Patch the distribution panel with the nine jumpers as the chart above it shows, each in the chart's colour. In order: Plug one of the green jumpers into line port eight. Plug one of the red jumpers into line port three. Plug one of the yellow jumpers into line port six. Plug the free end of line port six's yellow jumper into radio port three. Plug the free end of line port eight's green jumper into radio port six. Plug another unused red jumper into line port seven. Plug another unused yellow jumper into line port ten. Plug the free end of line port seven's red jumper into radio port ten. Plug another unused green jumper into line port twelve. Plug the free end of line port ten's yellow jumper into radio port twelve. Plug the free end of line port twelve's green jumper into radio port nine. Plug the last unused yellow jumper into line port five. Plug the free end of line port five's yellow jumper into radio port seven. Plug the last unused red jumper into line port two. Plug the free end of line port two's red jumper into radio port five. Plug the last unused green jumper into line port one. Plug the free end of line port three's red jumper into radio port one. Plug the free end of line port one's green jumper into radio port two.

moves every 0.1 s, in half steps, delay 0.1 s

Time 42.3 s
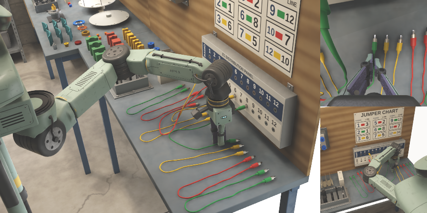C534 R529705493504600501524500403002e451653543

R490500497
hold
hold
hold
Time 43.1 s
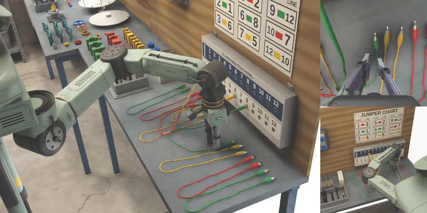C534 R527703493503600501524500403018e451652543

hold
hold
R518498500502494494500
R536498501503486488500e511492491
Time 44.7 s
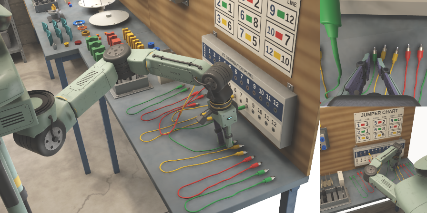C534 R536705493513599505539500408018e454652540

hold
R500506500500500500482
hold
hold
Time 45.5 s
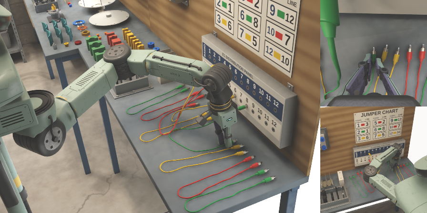C534 R536705493513599505539500408011e454652540

hold
hold
hold
R498466498
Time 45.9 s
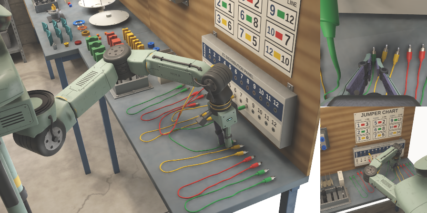C534 R536705493513599505539500408010e454652541

R496424496e499462492
R492392497e499444486
R490386499e495442486
R491388511e491444487
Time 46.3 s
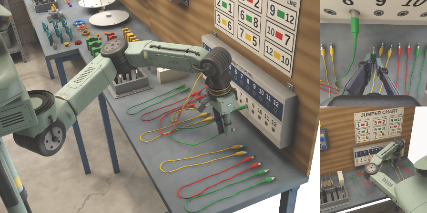C534 R535686492513599505539499408010e453643539

R492390529e487448489
R493404556500498502500e480460496
R495422580e478472504
R500448600500498502500e475484512
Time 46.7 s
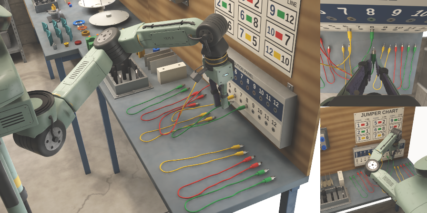C534 R534665505512599505540499408010e449634538

R503472603500498502500e479494512
R515488580
R524496550502498500500
R520500520
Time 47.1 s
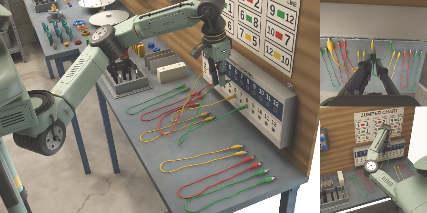C534 R536662519511599504541499409010e448634539

hold
hold
hold
hold
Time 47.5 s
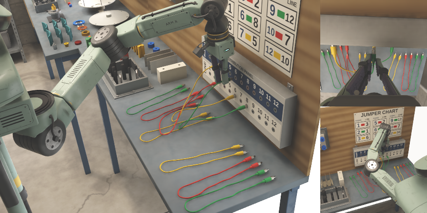C534 R537662520512599505541500409010e448634538

hold
hold
hold
hold
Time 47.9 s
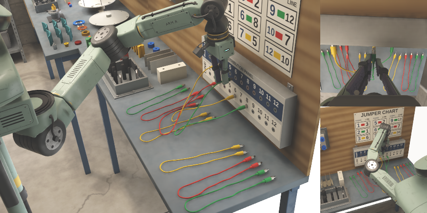C534 R537662520512599505541500409010e448634538

hold
hold
R504500500
R510500501500500502500
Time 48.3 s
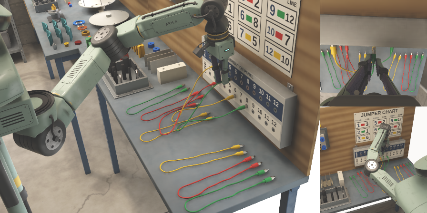C534 R537662520512599505541500409010e449634538

R512500503
R512500505
R513500507500500498500
R517500507500500496500
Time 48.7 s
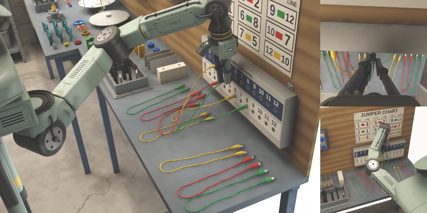C534 R540662520510599505541500409010e451634536

R519502508502500494500
R519502508
hold
hold
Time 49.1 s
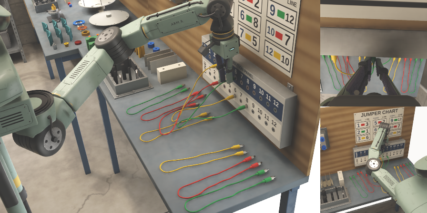C534 R541662521511599505540500409010e452634536

R510502505
R504500502500500496500
R500500500500500498500
R496500498
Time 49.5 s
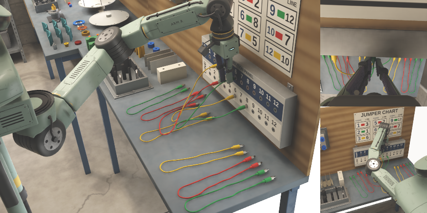C534 R541662521511599505540500409010e452634536

R496500498500500500500
hold
hold
hold
R496498498498500502510
